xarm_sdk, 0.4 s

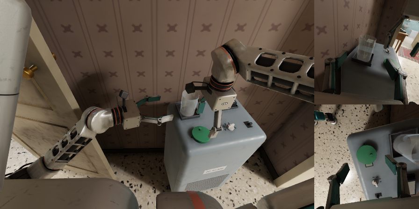R 549 -418 813, 1 0 -100, 99 17 1, 104. L 633 -263 809, 38 -91 -18, -92 -38 -1, 109. Camera 192 -226 1280, 70 -2 -72, -2 -100 0
right.set_servo_cartesian([549.2, -418.2, 813.3, 179.6, -0.1, 99.9])
right.set_gripper_position(615)
left.set_servo_cartesian([633.1, -262.8, 808.6, -177.6, -79.8, -69.9])
left.set_gripper_position(644)

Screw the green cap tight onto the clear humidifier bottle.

right.set_servo_cartesian([549.7, -417.7, 749.9, 180.3, -0.1, 99.9])
left.set_servo_cartesian([633.2, -262.7, 808.1, -177.8, -79.8, -69.8])
